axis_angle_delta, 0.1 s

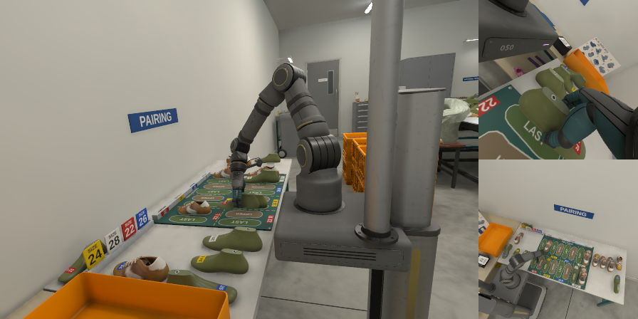R 333 -79 88, 0 0 -100, 0 100 0, 37, tips 12 12 104, 17 61 105, 4 62 106. Base. Camera 86 724 464, 27 -93 -24, -96 -26 -9

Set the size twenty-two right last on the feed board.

position: 0.1 0.1 -3.5; rotation: -0.03 -0.99 -0.13 0.4; gripper: 2.2; thumb: 0.1 2.5 -0.6; index: 0.0 -1.5 -0.4; middle: 0.0 -1.0 -0.3
base: 0.0 0.0 0.0
